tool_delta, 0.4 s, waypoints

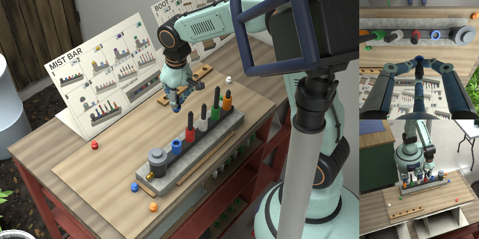R -9 854 880, 0 100 1, -95 0 -31, 11, tips 0 -13 146, 12 7 146, -11 6 146. Base. Camera 1082, 0 73 68, 100 0 0

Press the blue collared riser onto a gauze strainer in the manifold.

R565521540500501500489t500513493i483490489m515491490 B500500500
